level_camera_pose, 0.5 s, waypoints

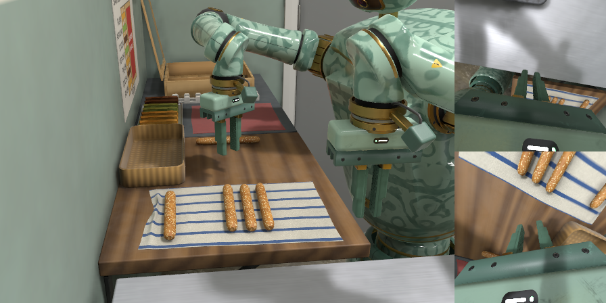R -5 380 925, 0 100 -1, -74 -1 -68, 27. L 185 326 568, 0 100 0, -100 0 -6, 12. Base. Camera 448, -1 39 92, 100 2 0
R499595481500600499426499432027 L546581392500600500400500494012 B500500500

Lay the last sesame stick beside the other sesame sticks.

R498593514500600499479500402027
